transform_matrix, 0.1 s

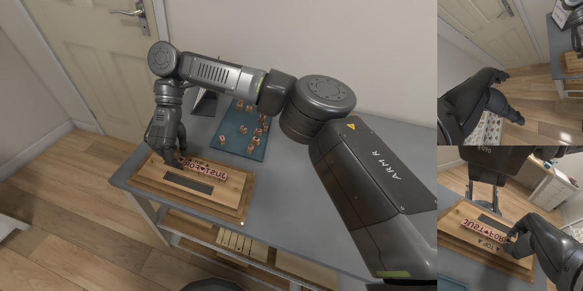R 469 11 53, -11 -18 -98, -86 51 0, 7, tips 15 31 124, 15 61 125, 6 45 62, -10 43 56, -22 42 51. L 385 334 276, 0 0 -100, -100 0 0, 96, tips 15 12 123, 21 -106 124, 4 -106 125, -13 -107 122, -28 -104 102. Base. Head -12 35. Camera 198 -16 406, 64 -17 -75, -20 -98 5
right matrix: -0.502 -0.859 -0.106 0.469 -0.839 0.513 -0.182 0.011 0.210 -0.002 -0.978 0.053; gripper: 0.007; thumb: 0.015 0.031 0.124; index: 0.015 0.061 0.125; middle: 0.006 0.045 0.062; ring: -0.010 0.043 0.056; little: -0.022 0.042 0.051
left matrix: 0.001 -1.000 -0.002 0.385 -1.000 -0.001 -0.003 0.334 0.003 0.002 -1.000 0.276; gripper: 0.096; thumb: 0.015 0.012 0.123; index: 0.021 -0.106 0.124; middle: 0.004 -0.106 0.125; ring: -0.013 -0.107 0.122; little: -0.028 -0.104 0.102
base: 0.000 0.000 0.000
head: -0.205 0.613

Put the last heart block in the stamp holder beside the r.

right matrix: -0.505 -0.857 -0.107 0.469 -0.837 0.516 -0.181 0.009 0.211 -0.002 -0.978 0.050; gripper: 0.000; thumb: 0.016 0.043 0.120; index: 0.017 0.049 0.121
head: -0.202 0.611
